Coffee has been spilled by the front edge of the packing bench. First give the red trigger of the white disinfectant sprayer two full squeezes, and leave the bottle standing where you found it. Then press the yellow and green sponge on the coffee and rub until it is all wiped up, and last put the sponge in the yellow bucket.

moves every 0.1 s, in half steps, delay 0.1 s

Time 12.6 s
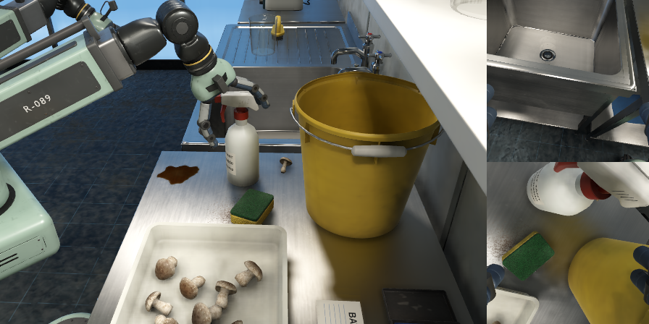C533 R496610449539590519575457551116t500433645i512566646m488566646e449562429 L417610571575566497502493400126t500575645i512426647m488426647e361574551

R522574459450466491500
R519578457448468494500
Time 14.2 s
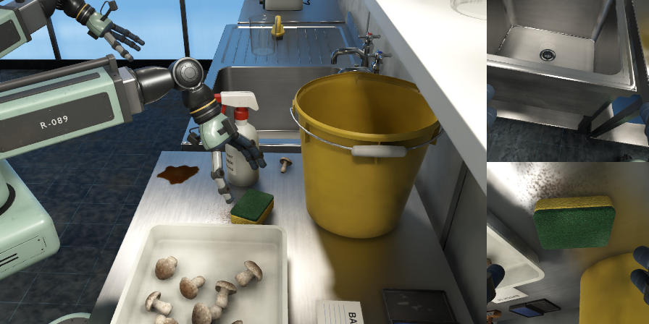C533 R498636438544587477546500589116t500433645i512566646m488566646e448585440 L417610571575566497502493400126t500575645i512426647m488426647e361574551

hold
R505524505500498500500t500504501i500497501m500498501
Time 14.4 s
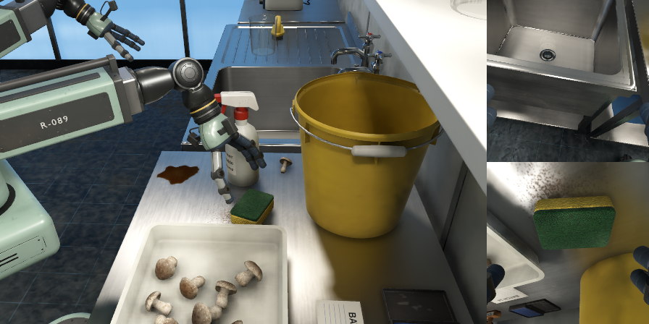C533 R498636438544587477546500589116t500433645i512566646m488566646e448585440 L417610571575566497502493400126t500575645i512426647m488426647e361574551

R513548509t500509502i500494502m500494502
R517570508t500504501i500497501m500498501
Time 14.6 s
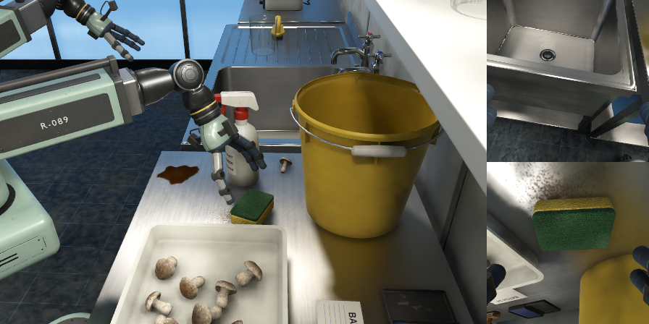C533 R498638438544587477546500589113t500435646i512565647m488565647e449585440 L417610571575566497502493400126t500575645i512426647m488426647e361574551

R516576504t500508501i500494501m500494501
R512568499t500514501i500489501m500490501
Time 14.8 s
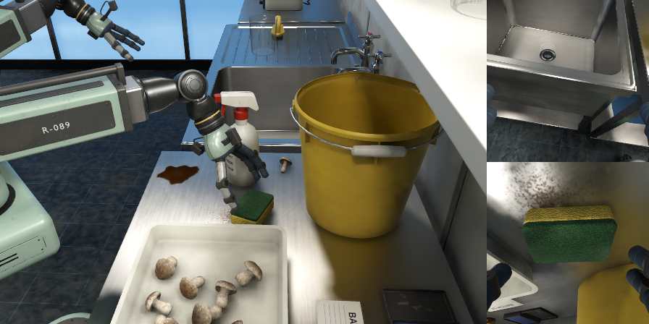C533 R500646439544587477546500589105t500440647i512562648m488562648e451592441 L417610571575566497502493400126t500575645i512426647m488426647e361574551

R508554498t500518501i500486502m500486502
R505532496t500491498i500505498m500505498
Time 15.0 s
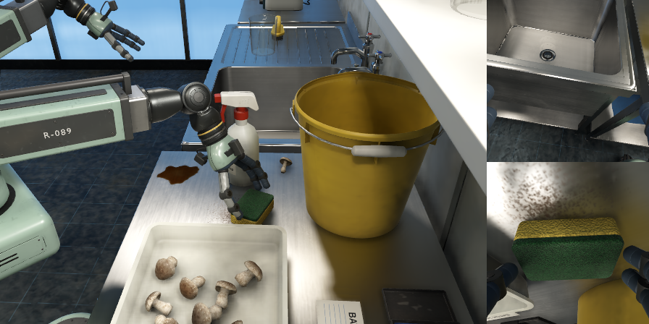C533 R501650439544587477546500589091t500448647i512556648m488556648e451595441 L417610571575566497502493400126t500575645i512426647m488426647e361574551

Rt500484498i500510498
Rt500482496i500511497m500511497
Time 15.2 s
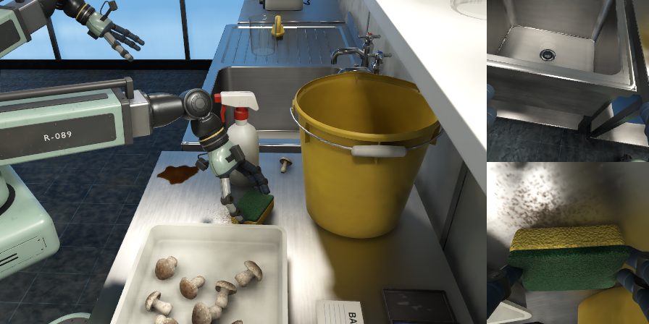C533 R501653439545587477546500589096t500444647i512557648m488557648e452597441 L417610571575566497502493400126t500575645i512426647m488426647e361574551

Rt500490497i500504499m500504499
Rt500496499
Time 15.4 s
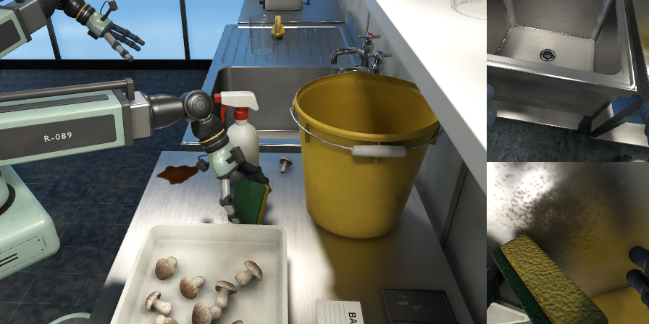C533 R501654438544587477546500589113t500433645i512563646m488563646e452598441 L417610571575566497502493400126t500575645i512426647m488426647e361574551

Rt500502501
Rt500504501
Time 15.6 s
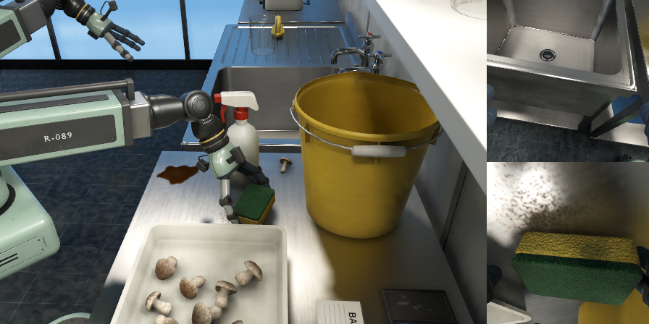C533 R501654438544587477546500589115t500431644i512564646m488563646e452598441 L417610571575566497502493400126t500575645i512426647m488426647e361574551

Rt500504501
Rt500513500i500487500m500487500
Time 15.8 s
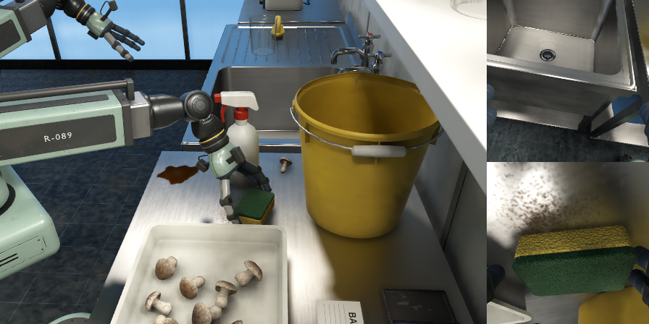C533 R501654438544587477546500589112t500434645i512564646m488563646e452598441 L417610571575566497502493400126t500575645i512426647m488426647e361574551

hold
Rt500510500i500487500m500488500
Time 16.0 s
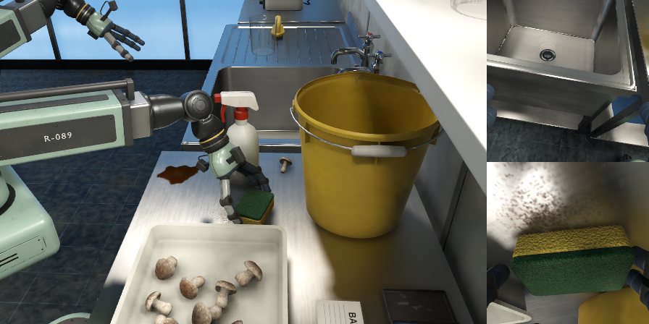C533 R501653438544587477546500589098t500441645i512557646m488557647e452598441 L417610571575566497502493400126t500575645i512426647m488426647e361574551

Rt500505500i500487500m500488500
Rt500505500i500487500m500487500
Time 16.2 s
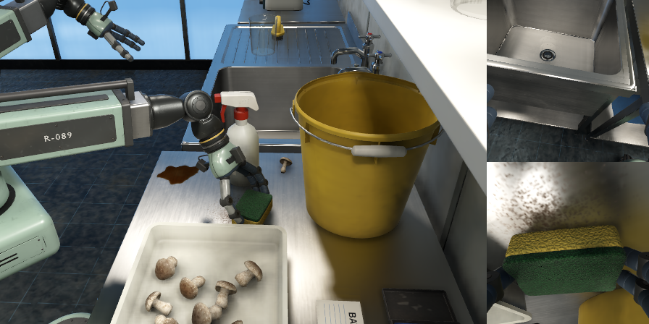C533 R501653438544587477546500589088t500445645i512551646m488551646e452598441 L417610571575566497502493400126t500575645i512426647m488426647e361574551

Rt500507500i500489500m500489500
R500500500t500510500i500495500m500495500
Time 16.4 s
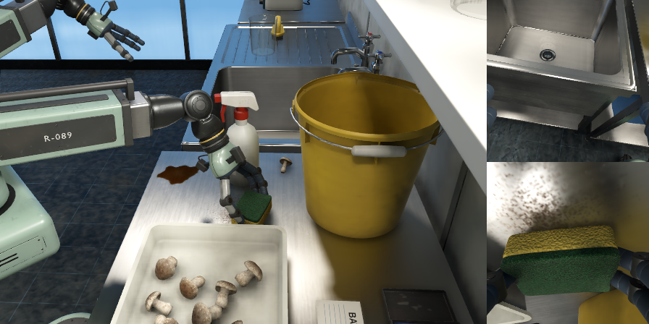C533 R501653438544587477546500589081t500446645i512544646m488544646e452598441 L417610571575566497502493400126t500575645i512426647m488426647e361574551

Rt500499500i500495500m500495500
Rt500502501i500497500m500497500
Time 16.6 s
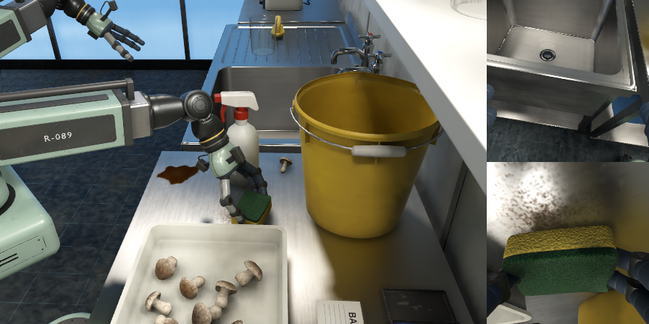C533 R501653438544587477546500589077t500449645i512543646m488543646e452598441 L417610571575566497502493400126t500575645i512426647m488426647e361574551

Rt500506501i500494500m500495500
R498488501m500495500
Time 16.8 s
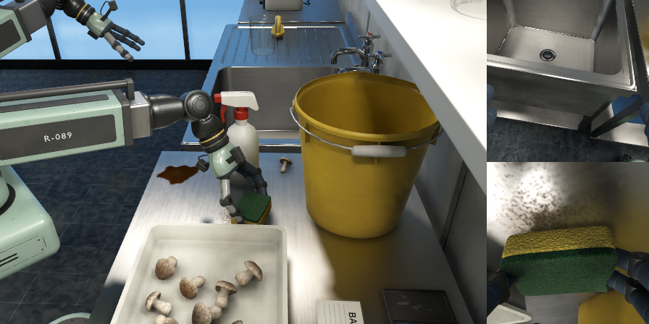C533 R501653438544587477546500589079t500446645i512543646m488542646e452598441 L417610571575566497502493400126t500575645i512426647m488426647e361574551

R496468499
R478456502499508502500t500506500i500495500m500495500
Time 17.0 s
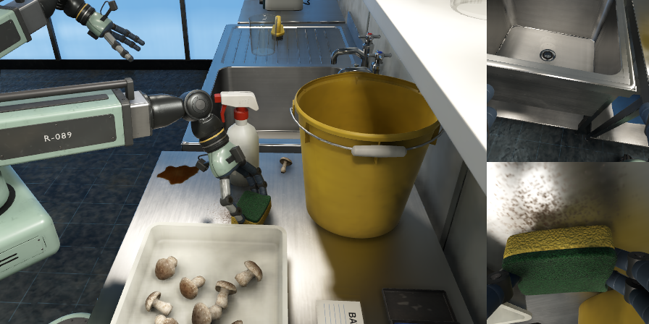C533 R501653438544587477546500589075t500449646i512542647m488541647e452598441 L417610571575566497502493400126t500575645i512426647m488426647e361574551

R448460508496520507500t500506500i500495500m500495500
R418474519493530510500i500495500
